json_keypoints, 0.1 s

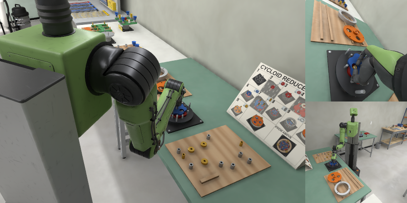R 568 -113 889, 0 0 -100, 99 13 0, 7, tips 18 30 107, 18 60 108, 6 44 64, -11 42 57. Base. Camera -318 -388 1570, 76 33 -56, 41 -91 2
{"arm": {"points": [567.5, -112.1, 1009.0, 554.3, -114.3, 889.0, 580.8, -110.7, 889.0], "thumb": [17.6, 30.5, 106.7], "index": [18.3, 59.8, 108.1], "middle": [6.5, 44.4, 64.0], "ring": [-10.6, 42.2, 57.3]}, "base": [0.0, 0.0, 0.000]}

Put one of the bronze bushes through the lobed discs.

{"arm": {"points": [567.6, -112.3, 1009.2, 552.8, -114.7, 889.2, 582.5, -110.7, 889.2], "thumb": [17.6, 28.8, 106.8], "index": [17.8, 63.4, 108.2], "middle": [6.5, 43.9, 67.5], "ring": [-10.6, 41.7, 60.3]}, "base": [-0.1, 0.0, 0.000]}
